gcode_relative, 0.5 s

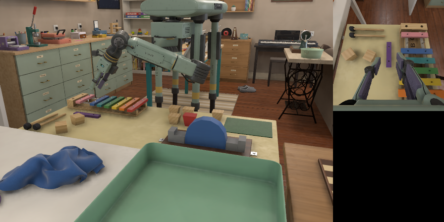R 674 -104 161, 12 -56 -82, -98 -22 0, 40. Base. Camera 1546 802 471, -80 -49 -34, -52 86 0

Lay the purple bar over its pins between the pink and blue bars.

M100 (base) 3.9 -17.7 0.0
